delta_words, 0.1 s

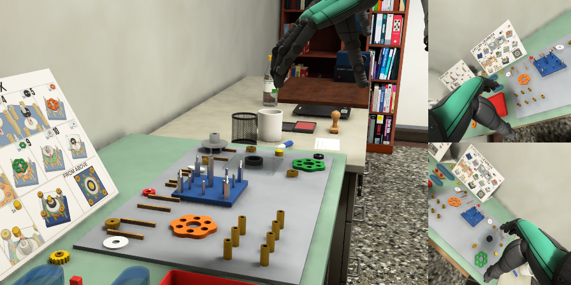R 264 63 1065, 0 100 0, -99 0 11, 96, tips 15 -12 123, 21 106 124, 4 106 125, -13 107 122, -28 104 102. L 154 110 705, 0 100 0, 99 0 -11, 96, tips 15 12 123, 21 -106 124, 4 -106 125, -13 -107 122, -28 -104 102. Base. Camera 408, 0 28 96, 100 -1 0

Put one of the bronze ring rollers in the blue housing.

R away 1 L away 1 B532537476
